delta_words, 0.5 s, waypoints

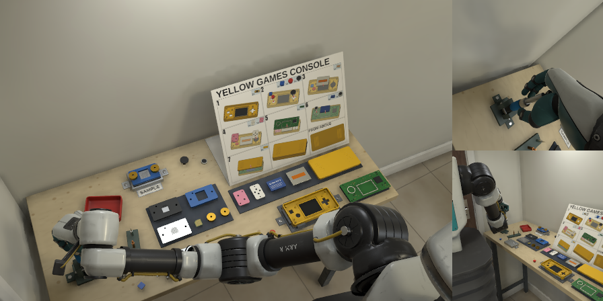R -317 1054 480, 0 100 -1, -84 0 54, 25, tips 15 27 124, 24 67 125, 6 67 125, -10 41 66, -21 39 59. Base. Camera 1993, 3 80 60, 100 -4 0

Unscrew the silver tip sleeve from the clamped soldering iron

R down 1 near 1 tipaway 1 cw 29 tipright 1 open 1t500500500i500501500m500500500r500499500l500500500 B500500500
